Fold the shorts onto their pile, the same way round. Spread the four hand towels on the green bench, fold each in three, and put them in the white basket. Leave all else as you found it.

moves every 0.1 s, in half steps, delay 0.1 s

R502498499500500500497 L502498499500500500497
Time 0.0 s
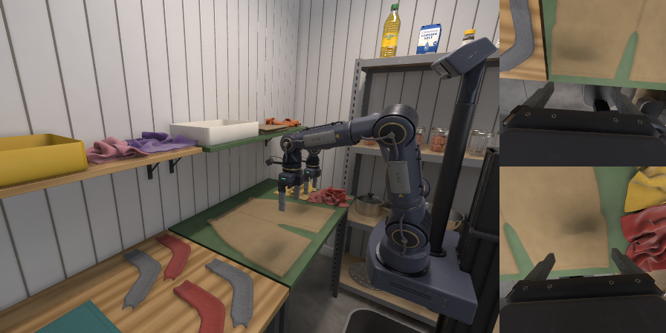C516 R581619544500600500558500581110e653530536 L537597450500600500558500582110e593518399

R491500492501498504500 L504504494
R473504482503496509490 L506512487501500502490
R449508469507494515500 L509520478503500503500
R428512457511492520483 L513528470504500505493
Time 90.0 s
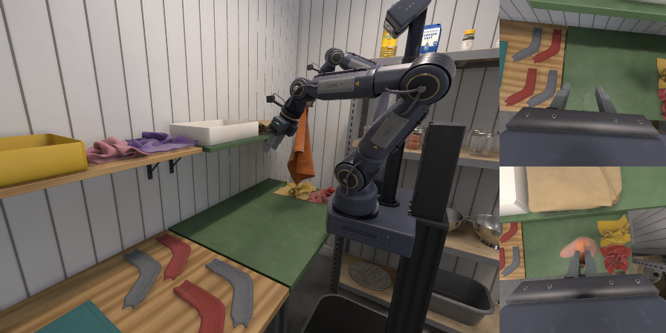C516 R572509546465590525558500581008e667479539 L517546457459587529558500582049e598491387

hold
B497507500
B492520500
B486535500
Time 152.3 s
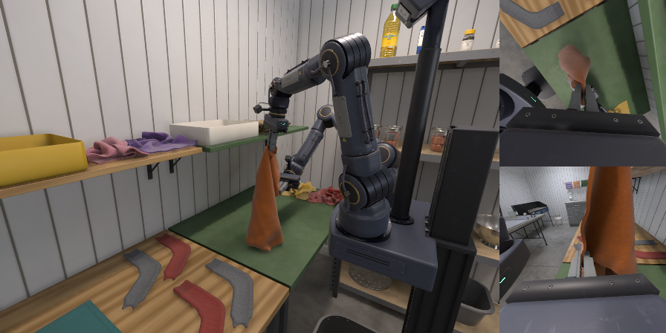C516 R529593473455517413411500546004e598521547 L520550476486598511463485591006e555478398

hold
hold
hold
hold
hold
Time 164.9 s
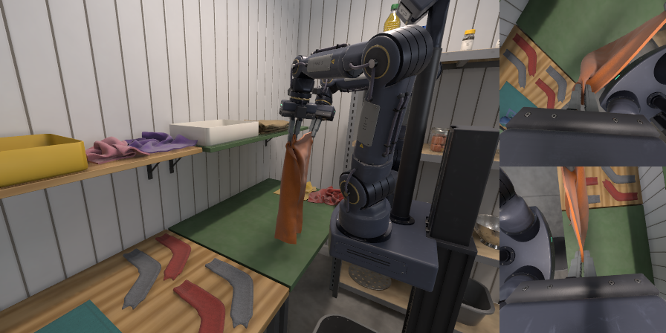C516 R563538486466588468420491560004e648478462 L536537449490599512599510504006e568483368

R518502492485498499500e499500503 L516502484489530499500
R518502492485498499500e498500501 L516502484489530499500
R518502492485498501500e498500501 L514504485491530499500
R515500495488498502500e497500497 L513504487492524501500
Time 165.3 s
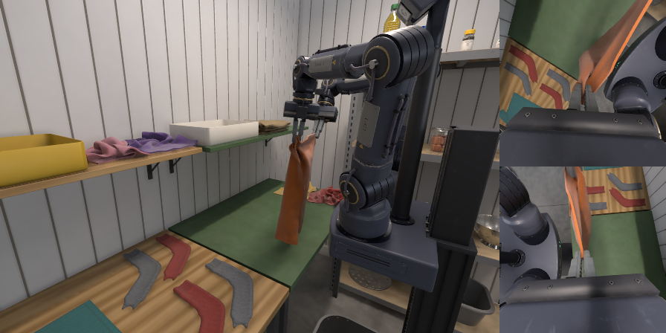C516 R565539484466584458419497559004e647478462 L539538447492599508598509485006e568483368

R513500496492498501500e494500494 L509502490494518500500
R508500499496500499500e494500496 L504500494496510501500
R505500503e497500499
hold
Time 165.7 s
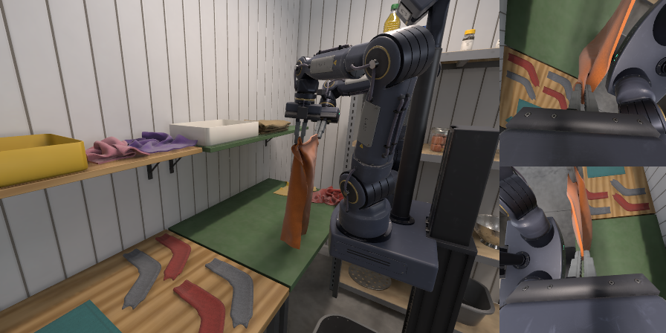C516 R567539482466582453419500558004e647478461 L541538445493600506596508473006e568483367

hold
hold
hold
hold
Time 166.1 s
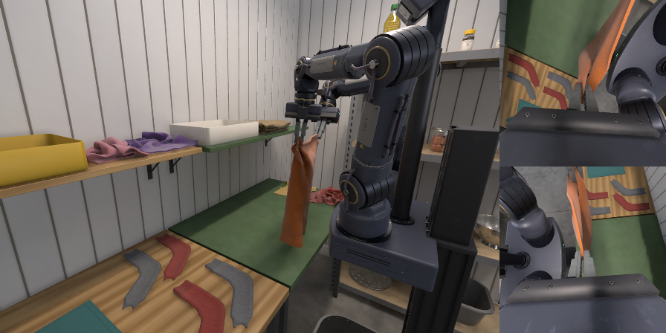C516 R567539482466582453419500558004e647478461 L541538445493600506596508473006e568483367

hold
hold
hold
hold
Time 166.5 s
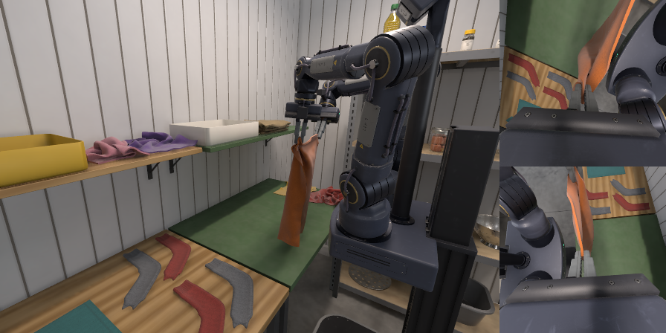C516 R567539482466582453419500558004e647478461 L541538445493600506596508473006e568483367

hold
hold
hold
hold
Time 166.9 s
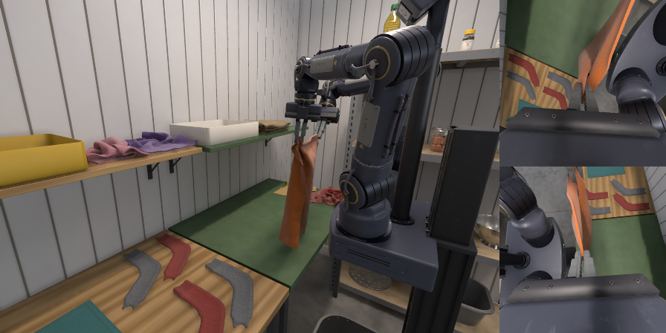C516 R567539482466582453419500558004e647478461 L541538445493600506596508473006e568483367

hold
hold
hold
hold
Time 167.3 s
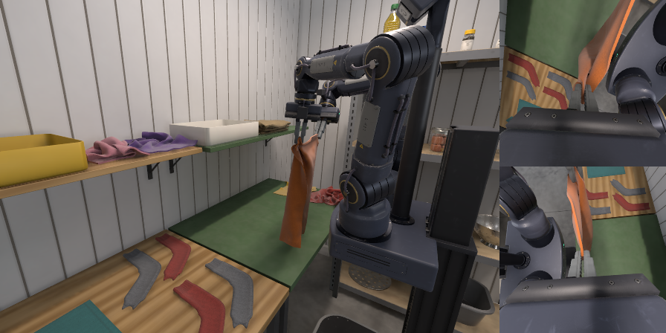C516 R567539482466582453419500558004e647478461 L541538445493600506596508473006e568483367

hold
hold
hold
hold
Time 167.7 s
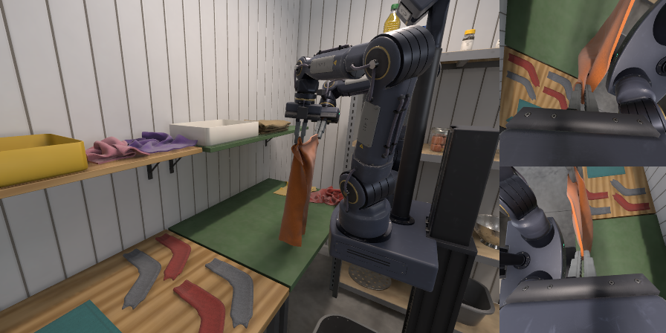C516 R567539482466582453419500558004e647478461 L541538445493600506596508473006e568483367

hold
hold
hold
hold
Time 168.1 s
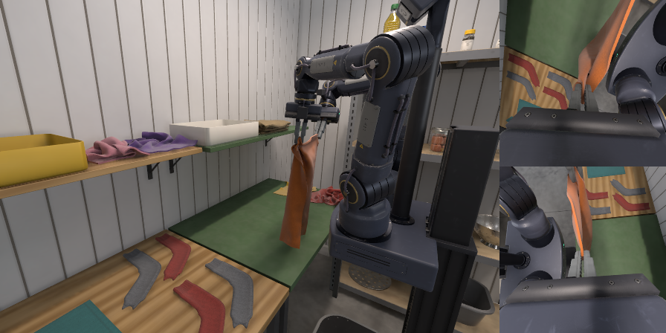C516 R567539482466582453419500558004e647478461 L541538445493600506596508473006e568483367

hold
hold
hold
hold
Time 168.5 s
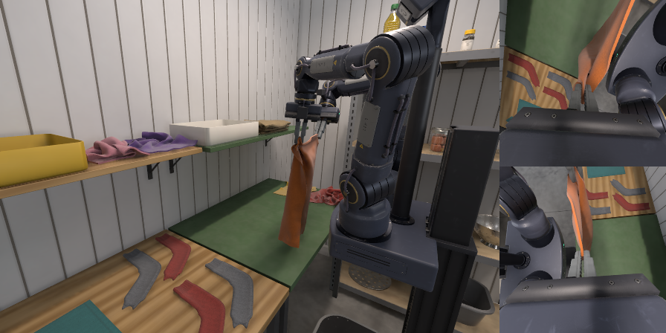C516 R567539482466582453419500558004e647478461 L541538445493600506596508473006e568483367

hold
hold
hold
hold
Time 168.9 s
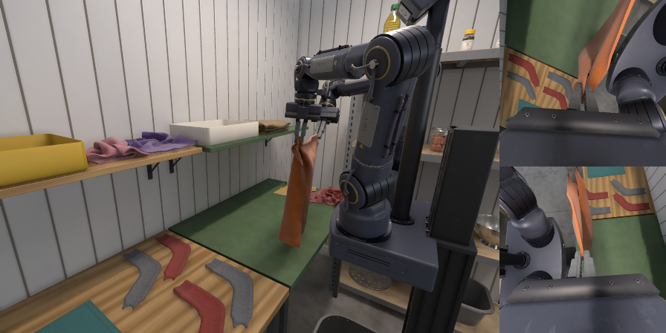C516 R567539482466582453419500558004e647478461 L541538445493600506596508473006e568483367

hold
hold
hold
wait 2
Le508498504
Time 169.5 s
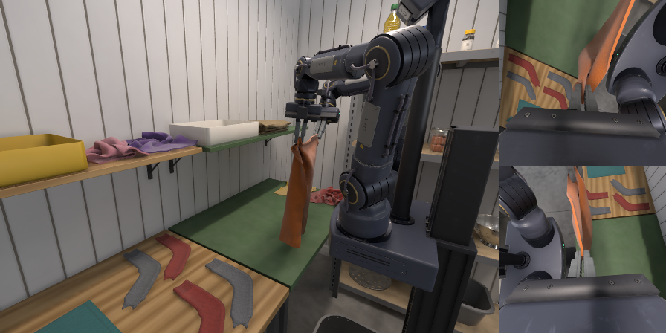C516 R567539482466582453419500558004e647478461 L541538445493600506596508473006e568483367

hold
Le515496506
hold
Le517494507
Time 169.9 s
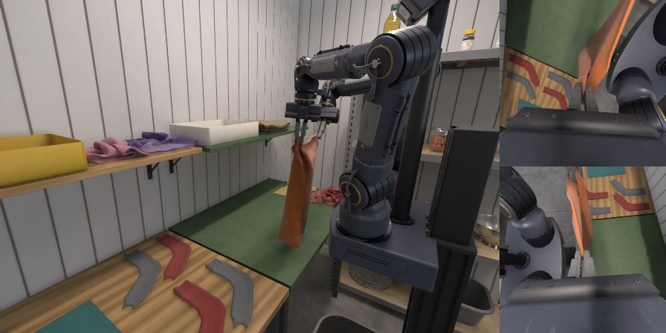C516 R567539482466582453419500558004e647478461 L541538445493600506596508473006e570483368

hold
Le520494508
hold
R501508504e489504487 L500510500e511496509
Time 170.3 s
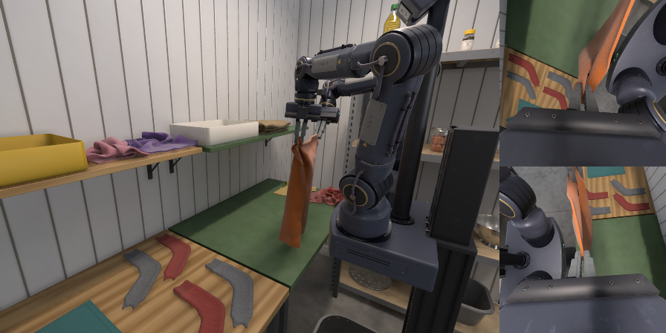C516 R567539482466582453419500558004e647478461 L541538445493600506596508473006e574481369

R498522507503502503500e476508472 L499524503498500501500e503496509
R492540509506504504500e472506474 L492542507
R486552513506506504500e476502491 L486556515498498501500
R480560517506506504500 L481562519
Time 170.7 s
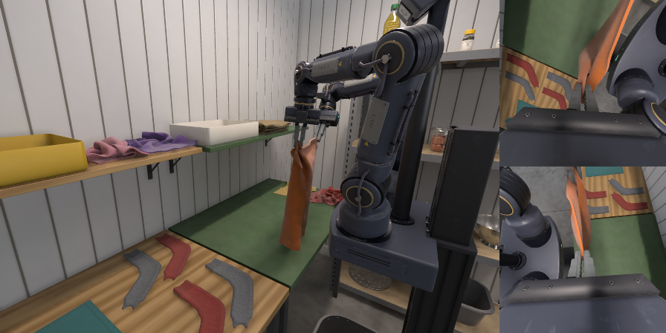C516 R566543483464582455419497559004e643479457 L540543446493600506596508473006e574481371

R477562520506506506500 L477564520499498503500
R472558522513508506500 L470560523503498508500
R465556527517510507500 L465558527509500514500
R460554531520510508500e467498509 L459554529512500517500
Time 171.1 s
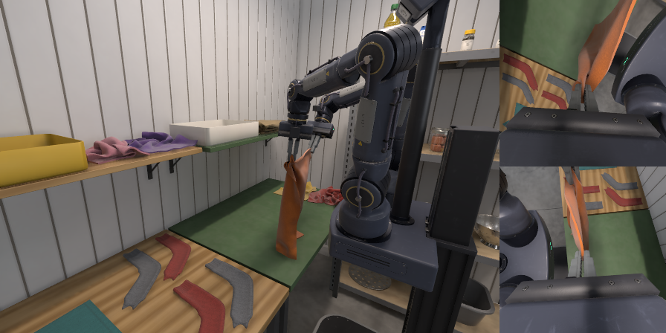C516 R561556487459582460422491562004e637478459 L535556450491599505596510474006e567480376

R458548533518510509500e465496516 L456548532512500517500
R457546536517510507500e456500513 L455544534511500515500
R453546537517508507500e444506508 L455544534509500514500
R453544535515508506500 L454544532508500512500
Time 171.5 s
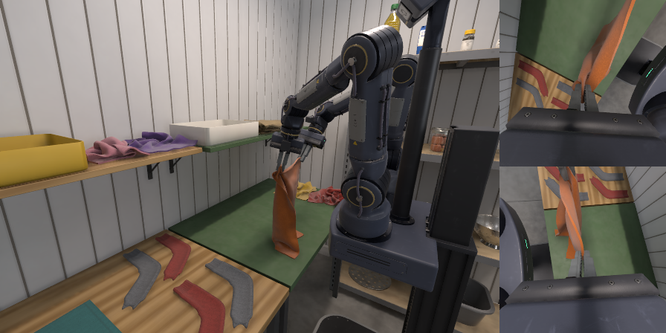C516 R552566493453584474427480566004e629478461 L526566457480597513594522475006e561480381

R453544537515508506500 L453546535508500512500
R455544536515508506500 L454544532511498513500
R455544534515508508500 L456544534511498513500
R456546534515508508500 L456544532508500512500
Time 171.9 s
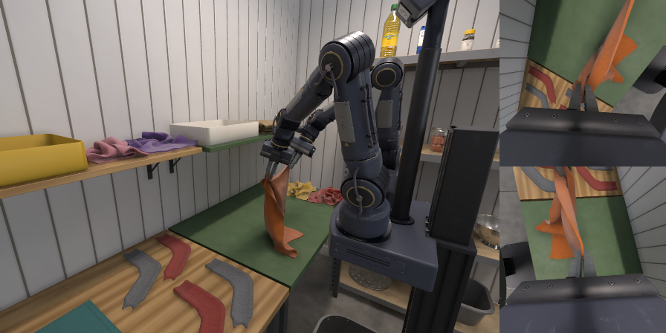C516 R542576500448584484432471567004e616481463 L516576464473594519592531477006e551481388

R458546533515506506500 L456546534508500512500
R458548533516506505500 L458546531509500514500
R458548533516506505500e435532503 L460548531509500514500
R460550531516504505500e435536501 L462550530508500512500
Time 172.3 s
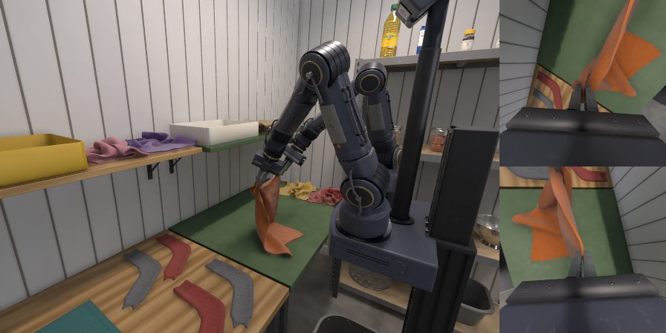C516 R533586507445583495436461566004e603485465 L507586470465591524589540479006e542484397

R460550531516504505500e437540500 L462550530508498510500
R462552530516504505500e438544498 L462548530508498510500
R462552530515504506500e436550492 L461548528508500512500
R463550529514504504500e437556488 L461550528508500512500
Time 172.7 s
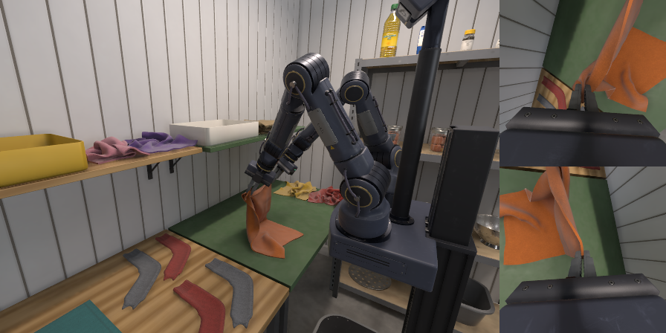C516 R524596513442581506439452563004e590493465 L498596477458586528586548481006e534489408

R462550530516504503500e437564483 L462550530508500510500
R462550530516504505500e442568479 L462550530508500510500
R461550528515504506500e446576476 L461548528508500512500
R463548527515504506500 L461548528508500512500
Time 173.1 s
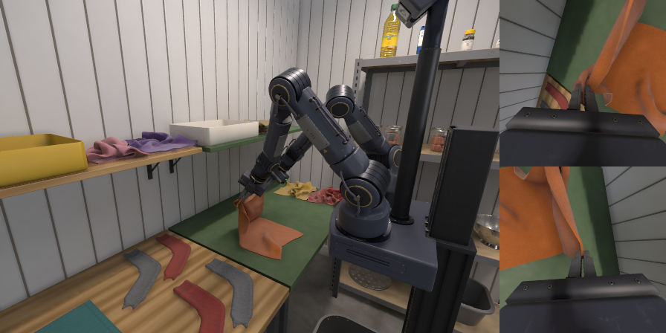C516 R515607519440578516442444559004e578505462 L489607483453582533582554483006e526496418

R462550530516504505500 L459548529508498512500
R462548530516504503500 L459546529507498508500
R462548530513502500500 L460548531506500506500
R462548530509500497500 L460548531
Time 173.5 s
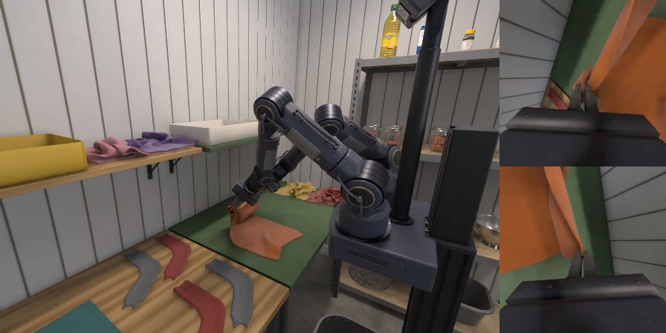C516 R506619526439574527446435553004e567525458 L480619490447576537578561487006e514512423

R462548530506500494500e470548529 L462548530500500500500
R462548530506500492500e472542537 L463546529497500499500
R462548530506500492500e474536549 L462548530497500499500
R462548530506500492500e478528560 L462548530497500499500
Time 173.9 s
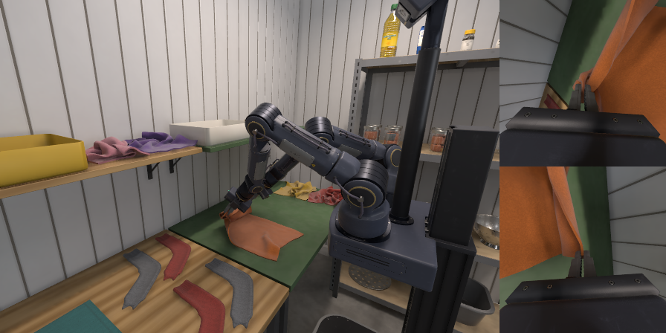C516 R497630532442576531442436550004e561533466 L471629496447576537578561487006e510522430

R463546529506500492500e481528563 L462546530499500496500
R463544529506500492500e483528569 L461542528499500496500
R463540529506500494500e483542556 L463540527
R465534527506500494500e486558522 L468536525497500499500
